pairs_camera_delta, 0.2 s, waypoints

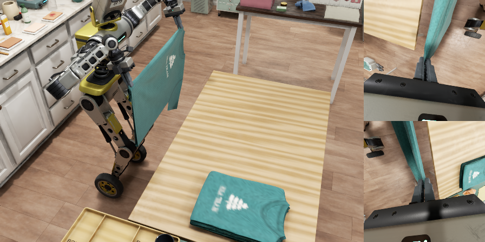R -236 -167 1638, 33 79 51, 88 -5 -48, 4. L -11 -546 2084, 33 79 51, -87 5 48, 4. Base. Camera 2048, -1 -77 -64

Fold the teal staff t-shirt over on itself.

R: position x=+1 y=+1 z=-1 rotation rx=-0.1 ry=+0.0 rz=+0.1 grip=-4 | L: position x=+1 y=+0 z=+0 rotation rx=+0.1 ry=+0.0 rz=+0.0 grip=-4 | base forward=+19 left=+0 turn_left=+0.0
